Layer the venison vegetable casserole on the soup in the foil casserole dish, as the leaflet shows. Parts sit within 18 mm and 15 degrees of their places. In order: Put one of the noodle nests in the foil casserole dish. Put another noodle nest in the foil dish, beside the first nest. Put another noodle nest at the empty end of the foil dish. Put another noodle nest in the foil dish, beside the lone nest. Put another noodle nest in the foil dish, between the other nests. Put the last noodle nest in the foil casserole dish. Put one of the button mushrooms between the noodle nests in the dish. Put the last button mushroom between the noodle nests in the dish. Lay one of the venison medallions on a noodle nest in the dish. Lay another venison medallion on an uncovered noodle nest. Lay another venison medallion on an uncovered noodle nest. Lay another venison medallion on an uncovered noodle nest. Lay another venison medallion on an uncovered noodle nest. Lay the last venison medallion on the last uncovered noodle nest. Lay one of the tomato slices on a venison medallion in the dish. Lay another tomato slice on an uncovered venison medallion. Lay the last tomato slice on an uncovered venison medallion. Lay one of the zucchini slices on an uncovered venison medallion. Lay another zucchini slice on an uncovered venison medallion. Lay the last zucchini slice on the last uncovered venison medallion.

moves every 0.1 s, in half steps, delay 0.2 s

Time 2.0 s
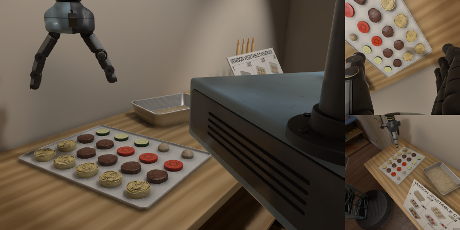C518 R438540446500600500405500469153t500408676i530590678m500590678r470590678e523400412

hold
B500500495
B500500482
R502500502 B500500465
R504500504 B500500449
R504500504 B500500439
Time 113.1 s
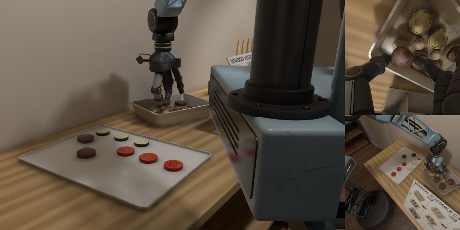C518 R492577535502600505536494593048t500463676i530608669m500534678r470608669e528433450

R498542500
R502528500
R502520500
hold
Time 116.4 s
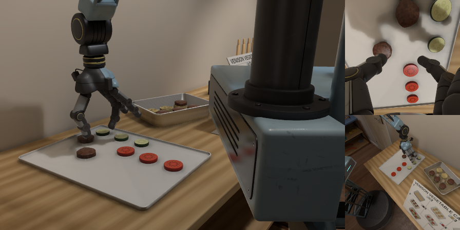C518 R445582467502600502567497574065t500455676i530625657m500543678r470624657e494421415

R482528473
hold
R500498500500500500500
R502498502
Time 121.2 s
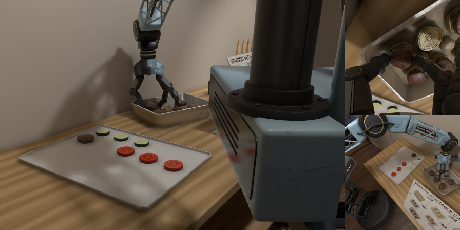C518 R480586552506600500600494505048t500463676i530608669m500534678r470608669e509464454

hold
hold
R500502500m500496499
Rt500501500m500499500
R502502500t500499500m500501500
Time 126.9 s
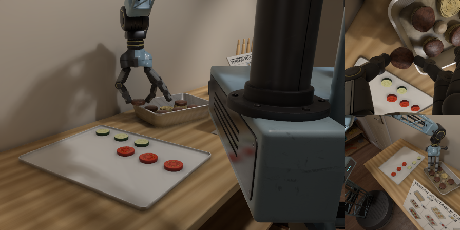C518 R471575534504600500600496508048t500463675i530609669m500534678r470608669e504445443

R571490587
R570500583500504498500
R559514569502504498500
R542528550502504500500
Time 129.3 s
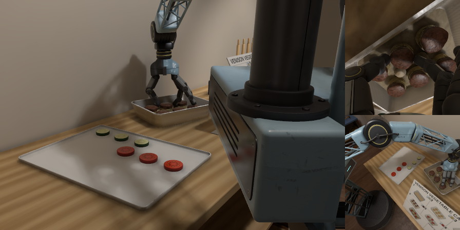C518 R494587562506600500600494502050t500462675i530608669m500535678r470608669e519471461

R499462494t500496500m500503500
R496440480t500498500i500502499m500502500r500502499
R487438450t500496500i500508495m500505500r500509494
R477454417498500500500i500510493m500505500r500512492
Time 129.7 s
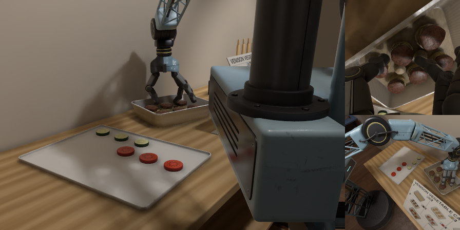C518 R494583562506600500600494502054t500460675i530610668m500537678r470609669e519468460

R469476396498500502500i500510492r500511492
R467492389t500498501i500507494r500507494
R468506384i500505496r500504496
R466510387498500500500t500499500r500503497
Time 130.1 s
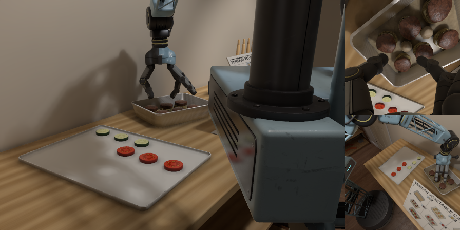C518 R489575545504600501600496502061t500457675i530620660m500541678r470622660e514448451

R466512387
R468510386498500500500
R468510384r500505496
R466510385498500502500
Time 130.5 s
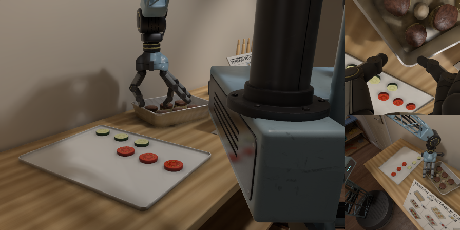C518 R483577522504600501600496501063t500456676i530624657m500542678r470621660e508434439

R466512387r500503497
R468512386
R468510386498498500500
R466510385
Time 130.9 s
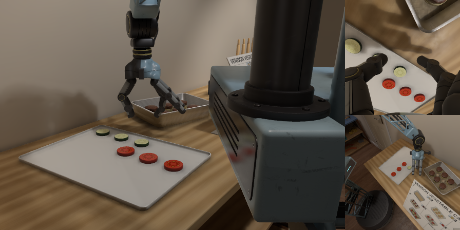C518 R476579498502600500600498502063t500456676i530624657m500542678r470625657e503425428

R469514388498500502500
R467522391
R474536412
R482546436
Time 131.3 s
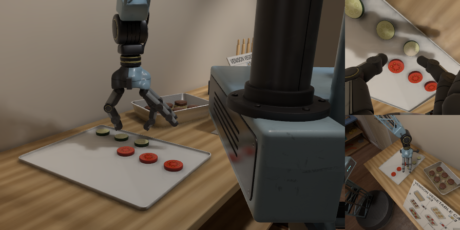C518 R470582475501600500600499502063t500456676i530624657m500542678r470625656e499418417

R493536467
hold
R500498498500500502500
hold
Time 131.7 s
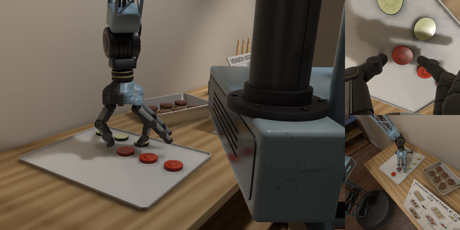C518 R466589464501600500600499502063t500456676i530624657m500542678r470625656e493420412

hold
R502512500
R502522498
R502524498
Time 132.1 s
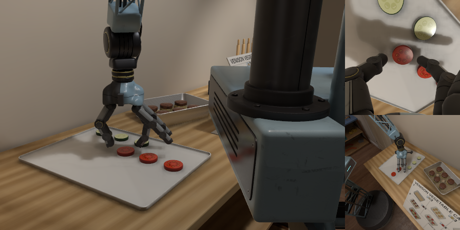C518 R466589463500600500600500502063t500456676i530624657m500542678r470625656e494420413

R500516498
R500508498
hold
hold
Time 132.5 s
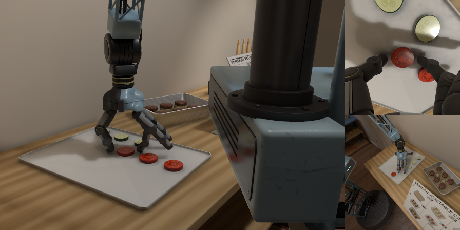C518 R466593463501600500600500502063t500456676i530624657m500542678r470625656e493422414

hold
Rt500502500i500498502m500496500r500497503
R500502500i500495504r500493506
Rt500502500i500495504
Rt500503500i500496503m500496500
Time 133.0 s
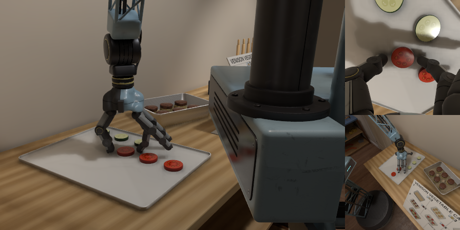C518 R466594463501600500600499502062t500456676i530623658m500541678r470624658e492423414

Ri500495504r500495503
Ri500495504r500495503
Rt500503500m500496500
Rr500499501
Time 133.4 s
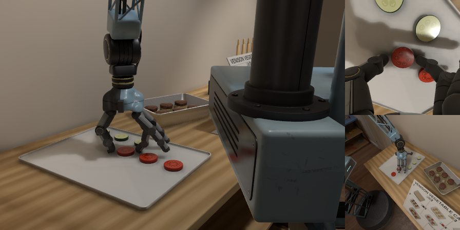C518 R466594463501600500600499502058t500458676i530618663m500539678r470617663e492423414

Rt500503500
Rt500503500m500497500
Ri500499500m500497499r500499501
Rt500503499m500496499
hold
R502500502t500503500m500498500
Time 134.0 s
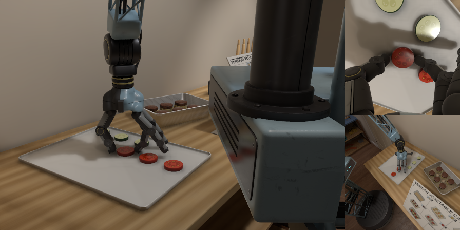C518 R466594463500600500600500502051t500461676i530614666m500535678r470614665e492423414

hold
Rm500498500
Rt500502500
Rm500497500
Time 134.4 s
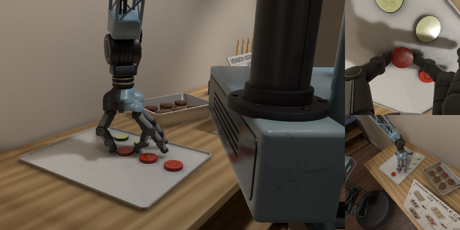C518 R466594463500600500600500502046t500463676i530613666m500533678r470613666e493423415

hold
Rt500503500
R500498500
R500492500
R500486500m500497499
R504474507m500496499e514482497
R507458521e522474497
R515448548
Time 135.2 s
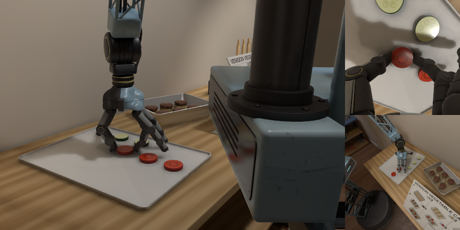C518 R466593463500600500600500502045t500464676i530613666m500533678r470613666e493422414

R524450579500500498500
R531464600
R533476609
R535484611
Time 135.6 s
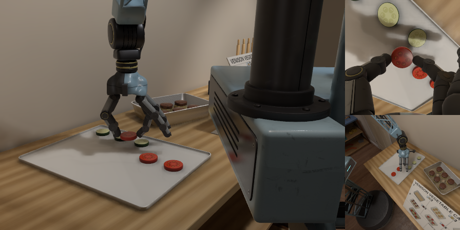C518 R469583472501600500600499502044t500464676i530613666m500532678r470613666e498418415

R533484611500500498500
R533486609
R531486610
R533486611
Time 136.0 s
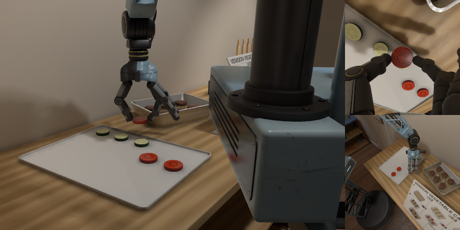C518 R475579495502600499600498502044t500464676i530613666m500532678r470613666e503422425

R533486611502500500500
R533486609
R533486609502500500500
R533486609
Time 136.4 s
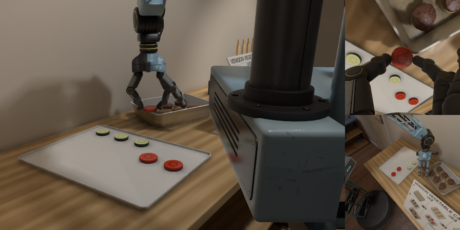C518 R482576517503600499600497502044t500465676i530613666m500532678r470613666e507430436

R533486609502502500500t500503499
R533488609
R533494611502500500500
R531506600
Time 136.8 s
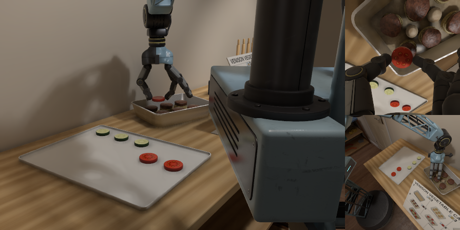C518 R488573540504600499600497502044t500465676i530613666m500532678r470613666e513441447

R523524577
R514528546502500500500
R507518521
hold
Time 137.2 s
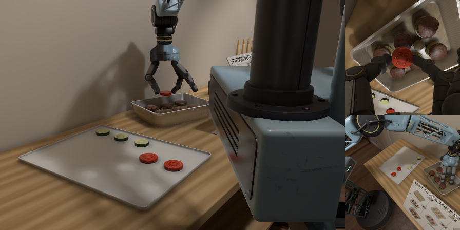C518 R494573558504600499600496502043t500465676i530613666m500532678r470613666e519459458

hold
hold
R498520500
R498536500
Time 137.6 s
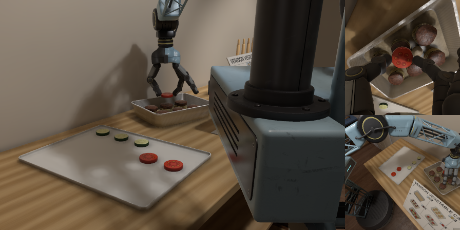C518 R495576562504600500600496502043t500465676i530613666m500532678r470613666e520463459

R500540500
R500526500
R500512500
hold
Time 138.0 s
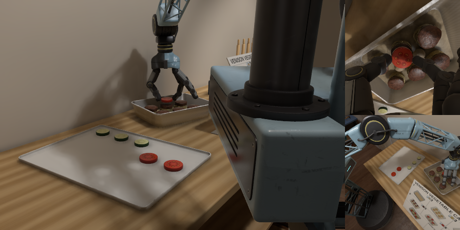C518 R495582563504600500600496502043t500466676i530613666m500532678r470613666e520467460

hold
hold
R502498498
hold
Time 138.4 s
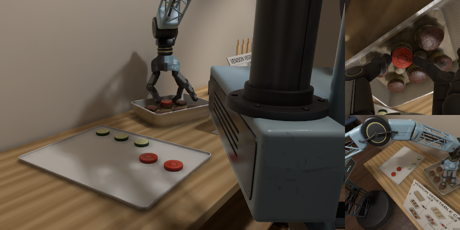C518 R495584563504600500600496502043t500466675i530613666m500532678r470613666e520468460

R500500500t500501500m500499500
R500502500t500499500m500499500
Rm500501500
Rt500499500
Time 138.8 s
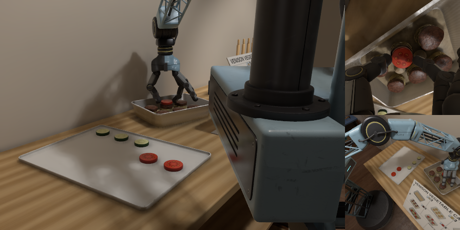C518 R495584562504600500600496502043t500466676i530613666m500532678r470613666e520467460

R500496500t500499500m500502500
R500492500t500498500
R500480492t500497500m500503500
R499460478500498500500t500494500i500505497m500506500r500505496
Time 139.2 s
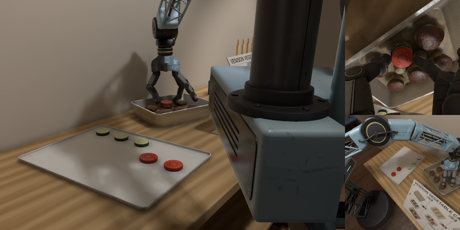C518 R495584562504600500600496502045t500464676i530613666m500533678r470613666e520468460

R496452454500494500500t500493500i500508494m500508500r500508494
R492460428500492500500i500508494r500509493
R491478406498492500500i500506495r500506495
R488492394498492500500i500504497r500504497
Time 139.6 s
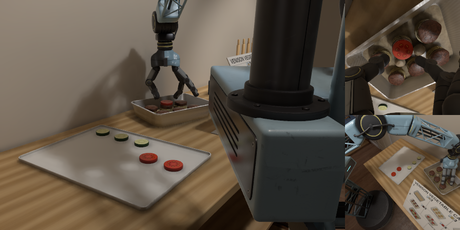C518 R495579560504600500600496503053t500461676i530616664m500537678r470616664e518458457

R490502390498492500500
R487508388498490500500i500501499r500501499
R488508390498490500500
R488510390498490500500
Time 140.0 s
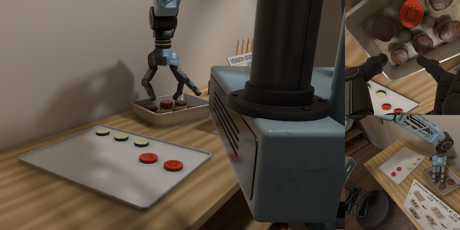C518 R492575538503600501600497509062t500457676i530624657m500542678r470624657e515439446

R490510390498492500500i500503497
R489510388498492500500
R487508388500490500500e496452456
R487508388500490500500e497456458
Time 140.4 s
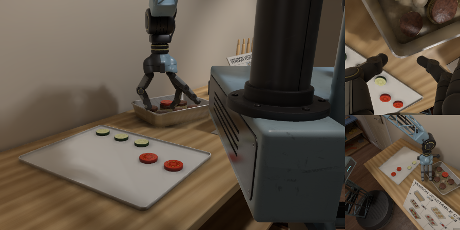C518 R490577515502600501599498516062t500457676i530622660m500542678r470624657e512426436

R490510390498492500500e493462459
R490510390498492500500
R490510390498490500500
R488508390498490500500
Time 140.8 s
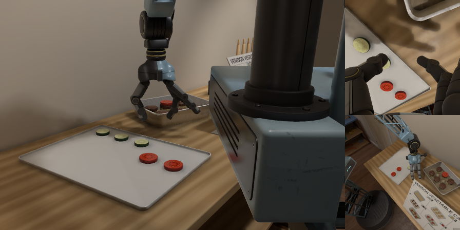C518 R487579492502600501597498523062t500457676i530622659m500542678r470624657e511417427

R488512390498490500500
R488518390498492500500
R490526400498492500500
R493538424498492500500
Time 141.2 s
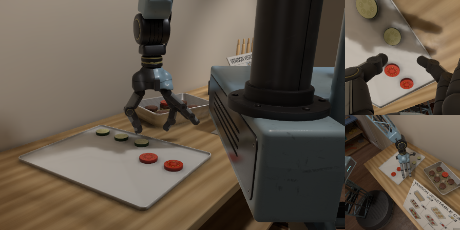C518 R485581470501600501596499529062t500457676i530622659m500542678r470624657e509411418

R495542452
R497526478
hold
hold
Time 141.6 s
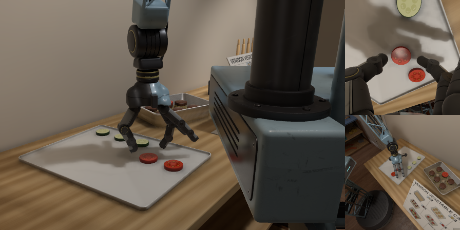C518 R484588453501600500594499534062t500457676i530622659m500542678r470624657e505412415

hold
R502514500
R501524496
R501524496
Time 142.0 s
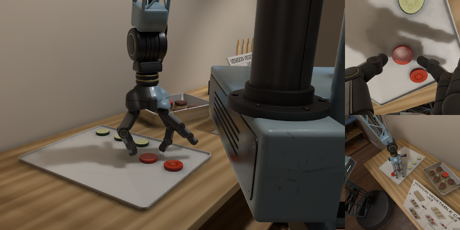C518 R483589453501600500594499534062t500457676i530622659m500542678r470624657e504412416

R500514498
R502506500
hold
hold
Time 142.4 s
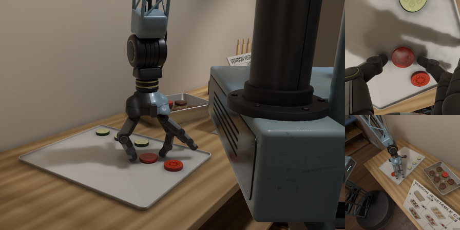C518 R483593452501600500594499534062t500457676i530622659m500542678r470624657e503415418

hold
R500502500i500503497
Rt500502500i500501499m500496500r500497502
Ri500499501r500494505
Ri500499501r500494505
Rt500503500i500499501m500497500
Rr500495504
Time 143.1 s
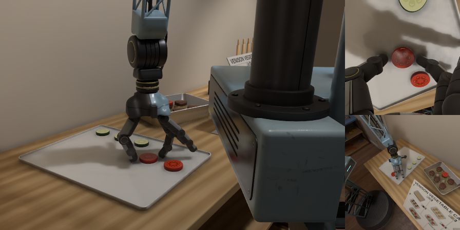C518 R484594452501600500594500534059t500457676i530620661m500540678r470620660e503415418

hold
hold
Rt500503500i500499501m500497500r500498501
hold
hold
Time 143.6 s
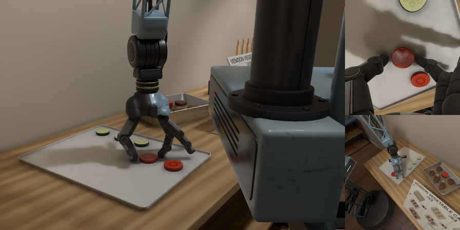C518 R483594452500600500594500534055t500459676i530619662m500537678r470614665e503415418

hold
Rt500503500m500498500
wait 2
Rt500503500m500498500
Rm500497500
R502500500t500503500
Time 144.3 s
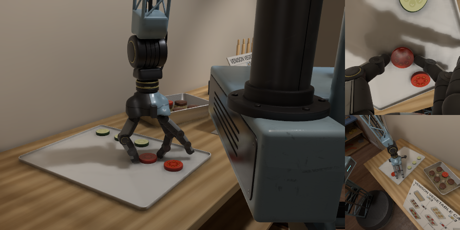C518 R483594452500600500594500534050t500462676i530619662m500535678r470614665e503415418

Rt500503500
Rt500503500m500498500
Rm500497500
Rm500497499
Rt500503499
Rm500497499
hold
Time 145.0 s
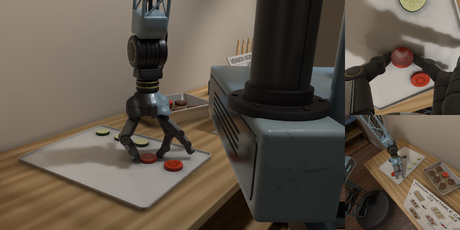C518 R484593452500600500594500534046t500463676i530619662m500533678r470614665e503415418

Rt500503500
R500498502
R500492502
R500486500
R502474508500494500500
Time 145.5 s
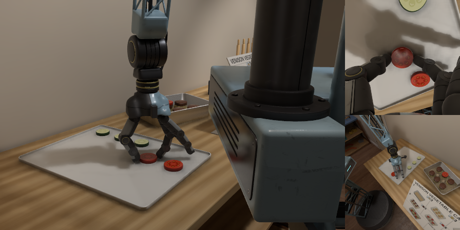C518 R484593452500600500594500534046t500464676i530619662m500533678r470614665e503415418

R503456524500488500500
R506448554502480500500
R509452584502472500500
R510466606500466498500
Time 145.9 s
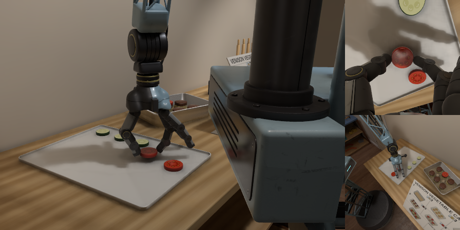C518 R484590453501600500593499536045t500465676i530619662m500533678r470614665e506412416

R512478618500466498500e541516554
R512486618500466498500
R512486616502466500500
R512486616502466500500
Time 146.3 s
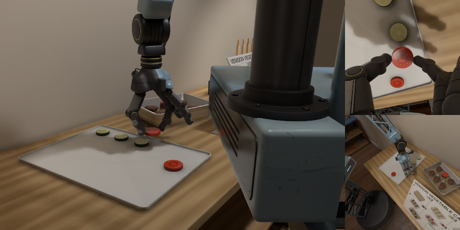C518 R485581471501600501584499555045t500465676i530619662m500533678r470614665e513411422

R512486616502466500500
R514488618502466500500
R512488616502466500500
R514488616502466500500
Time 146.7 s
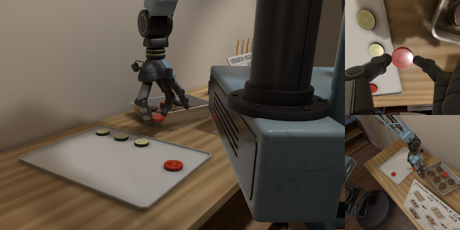C518 R488578498502600501566498575045t500465676i530619662m500533678r470614665e520417434

R512488616504466499500
R512494608504470501500
R510504592502474502500
R506510562502482500500
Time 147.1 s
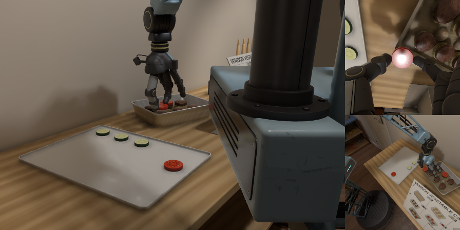C518 R490575522502600503545497589045t500465676i530619662m500533678r470614665e526427445

R503506530502492500500
R499500506
hold
hold
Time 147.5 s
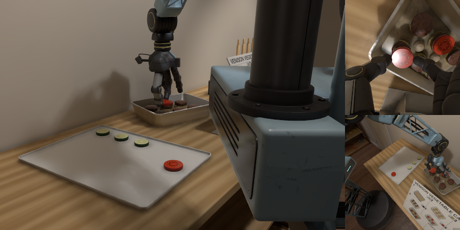C518 R491577536502600503533496594045t500465676i530619662m500533678r470614665e530435452

R499520496
R499536494
R499540496
R500526500
